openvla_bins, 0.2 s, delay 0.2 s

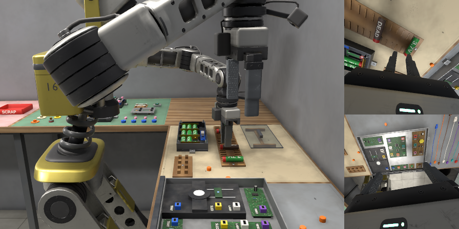R 118 -25 562, 3 96 27, 7 27 -96, 110. L 175 87 1063, 2 96 28, 19 27 -94, 25. Base. Camera 449, -3 -96 -27

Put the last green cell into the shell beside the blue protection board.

128 128 128 128 128 128 255 130 135 128 128 132 129 58 128 128 128
